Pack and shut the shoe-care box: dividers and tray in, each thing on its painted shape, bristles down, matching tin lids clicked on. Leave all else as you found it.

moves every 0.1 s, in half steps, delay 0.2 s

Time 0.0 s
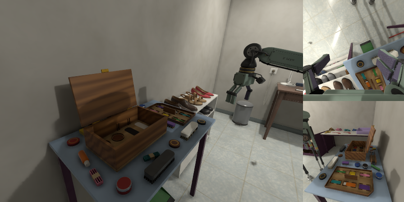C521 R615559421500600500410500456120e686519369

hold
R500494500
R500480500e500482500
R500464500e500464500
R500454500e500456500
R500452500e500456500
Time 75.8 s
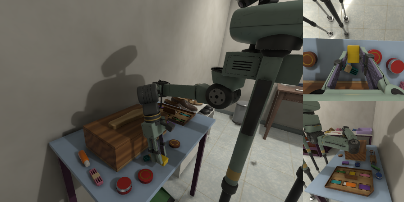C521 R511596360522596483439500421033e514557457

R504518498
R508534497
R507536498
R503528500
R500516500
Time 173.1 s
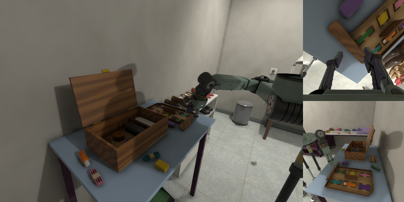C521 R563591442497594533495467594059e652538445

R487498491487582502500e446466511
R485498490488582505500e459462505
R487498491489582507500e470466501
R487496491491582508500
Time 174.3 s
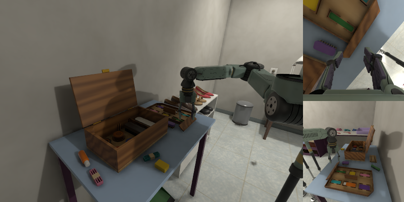C521 R553590436506600498597494474059e640525447

R491500495502548507500
R494500498502532504500
R496500499502516501500
R498500499502506501500
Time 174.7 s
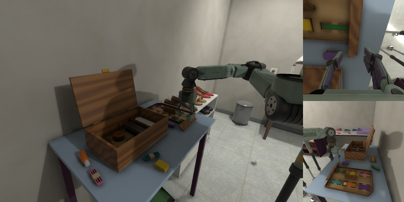C521 R551590434500600499581499442059e641524447

hold
hold
R501520498500498500500
R503544497
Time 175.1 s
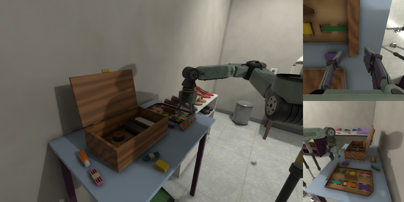C521 R551590434499600500578500438059e641524446

R501558496
R500558497
R500548500
R500536500
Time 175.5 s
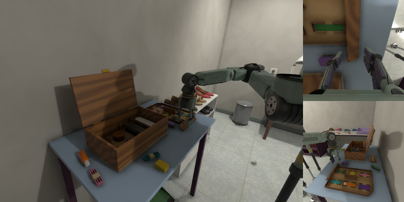C521 R551601434500600499579500438059e640529448

R500520500
R500506500
hold
R500500500501498498460
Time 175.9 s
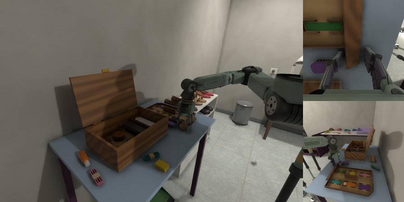C521 R551606434500600500579500438059e640531448

R500500500501498498460
R500500500500500500460
R500500500500500500460
R500500500500500500460
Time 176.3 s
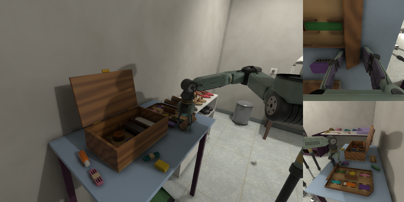C521 R551606434500600500579500439049e639531448

R500500500500500500463
hold
hold
hold
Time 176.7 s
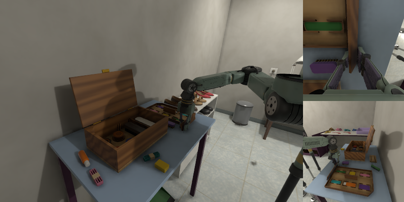C521 R551606434500600500579500439010e639531448

hold
hold
hold
hold
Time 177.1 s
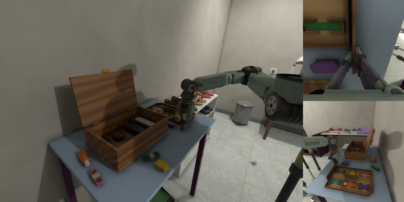C521 R551606434500600500579500439005e640531448

hold
R500500500500500500514
hold
hold
hold
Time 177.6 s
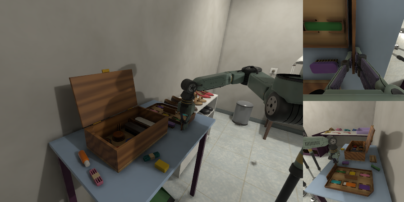C521 R551606434500600500579500439009e640531448

hold
hold
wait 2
R500454500e505486497
R503414503500500500507
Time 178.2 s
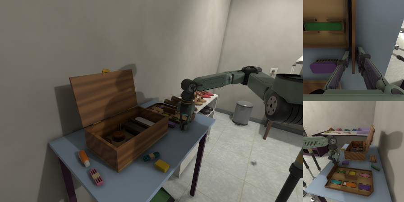C521 R551606434500600500579500439020e640531448

R511414515
R522428529498500499507
R533434544
R541432554
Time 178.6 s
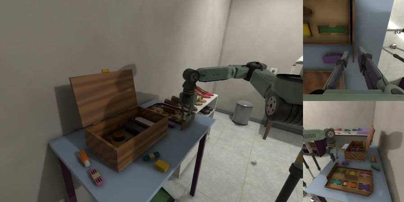C521 R554589437500600500579500439028e644524446

R538446548
R527468533
R514486517
R505496507
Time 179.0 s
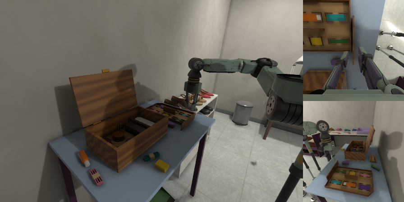C521 R561577446500600499579499439028e652519442

hold
hold
hold
hold
hold
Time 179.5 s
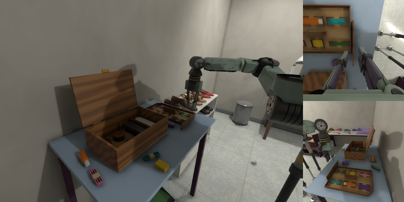C521 R562577447500600499579499439028e652519442

R497500500
hold
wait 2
R500520500
R498542499
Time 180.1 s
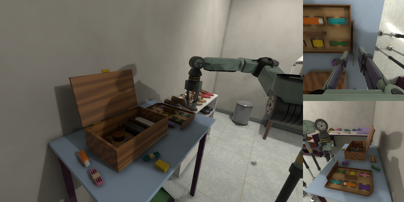C521 R562577447500600499579499439028e652519442

R497554497502502501500
R500558497e502534507
R501558498
R500554500
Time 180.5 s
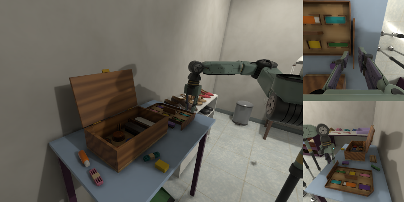C521 R561586447500600500579500438028e652524443

R500544500
R500532500
R500518500
hold
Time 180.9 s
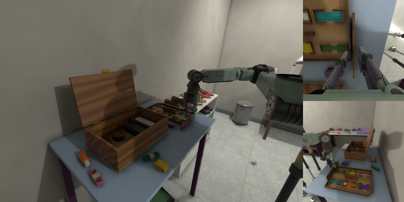C521 R561597447500600500579500438028e651529444

hold
R500498500500500500472
hold
hold
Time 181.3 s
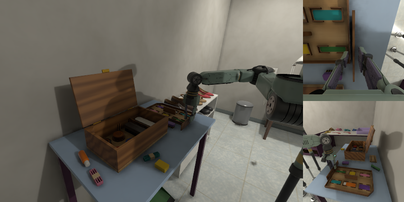C521 R561598447500600500579500438027e651530444

hold
hold
hold
hold
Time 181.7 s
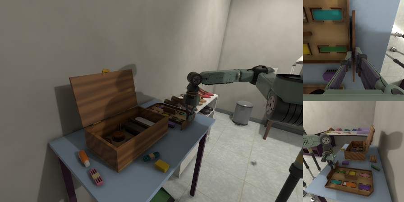C521 R561598447500600500579500438006e651530444

hold
hold
hold
R500474500
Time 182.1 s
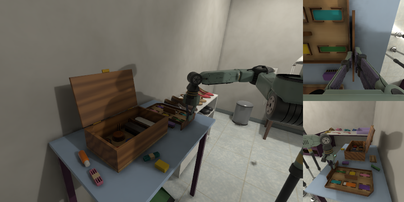C521 R561598447500600500579500438005e651530444

R498450499500498500500
R487444491500490500500
R469446481498480499500
R445442469498466499500
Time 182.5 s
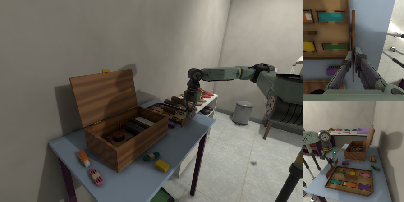C521 R560590446500600500581500441005e651525444

R427434459498454499500
R414430453498448499500
R408432450498444499500
R404440449500444500500
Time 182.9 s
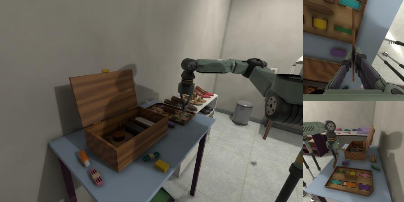C521 R546576438501600499595499469005e635519447

R401450450500446500500e389490500
R393466450500448500500
R390486450500452503500
R385496449502452504500
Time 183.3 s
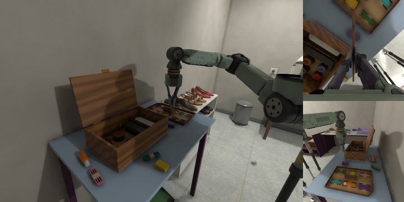C521 R527565428502600499600498505005e616516447

R388500449502456504500
R387502448500456503500
R388502449500458503500
R399508455500462503500
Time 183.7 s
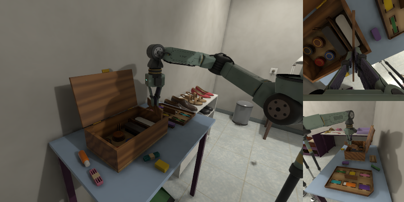C521 R502564417502600500592499539005e591516442

R415512461499468504500
R437518469500474503500
R459522481502484504500
R480516493502492504500
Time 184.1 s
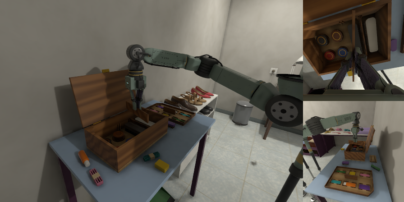C521 R480566406501600499576499565005e566519429

hold
hold
hold
R503524497498502499500
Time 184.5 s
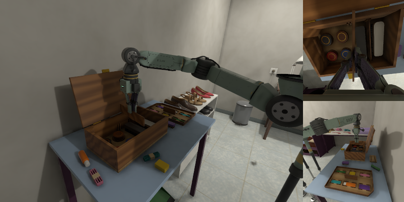C521 R478568405500600500574500567005e564520428

R502546494497498497500
R501556496498486499500
R501552498500476500500
R502546501500476500500
